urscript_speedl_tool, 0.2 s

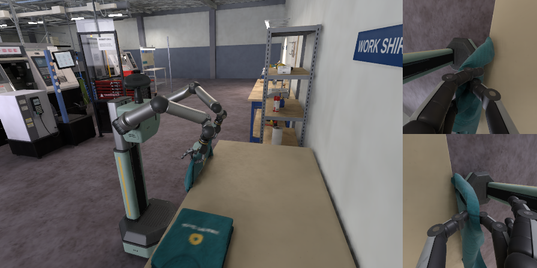R -66 656 1204, -40 91 13, -87 -42 27, 0, tips 0 -8 143, 23 78 145, 0 5 144, -23 78 145. L 42 659 1562, -41 90 13, 86 43 -27, 0, tips 0 -10 139, 23 15 139, 0 -19 153, -23 14 140. Base. Camera 822, -1 36 93, 100 3 0

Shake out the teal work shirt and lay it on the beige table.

speedl(in_tool([0.000, 0.000, 0.000, -0.01, -0.01, 0.01]), a=5) # right
rq_move(255) # right
set_thumb([0.000, 0.000, 0.000]) # right
set_index([0.000, 0.000, 0.000]) # right
set_middle([0.000, 0.000, 0.000]) # right
set_ring([0.000, 0.000, 0.000]) # right
speedl(in_tool([-0.001, -0.005, 0.000, 0.00, 0.00, 0.00]), a=5) # left
rq_move(255) # left
set_thumb([0.000, 0.000, 0.000]) # left
set_index([0.000, 0.000, 0.000]) # left
set_middle([0.000, 0.000, 0.000]) # left
set_ring([0.000, 0.000, 0.000]) # left
set_base([0.000, 0.000, 0.00])
